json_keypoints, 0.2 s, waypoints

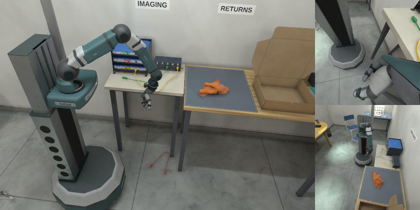R 448 168 776, 15 -59 -79, -67 53 -52, 19, tips 20 6 124, 20 41 116, 6 40 64. Base. Camera 628 -952 1740, -7 77 -64, 99 11 2
{"arm": {"points": [430.0, 238.5, 871.1, 460.8, 157.1, 786.2, 434.6, 177.9, 765.8], "thumb": [20.1, 6.5, 124.3], "index": [19.9, 41.2, 115.9], "middle": [5.7, 40.0, 64.0]}, "base": [0.0, 0.0, 0.000]}

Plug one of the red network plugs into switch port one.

{"arm": {"points": [425.8, 229.4, 855.5, 458.4, 150.7, 768.7, 430.5, 170.1, 749.4], "thumb": [20.5, 5.9, 125.2], "index": [19.9, 40.4, 115.6], "middle": [5.6, 40.7, 64.3]}, "base": [-0.1, 0.0, 0.001]}
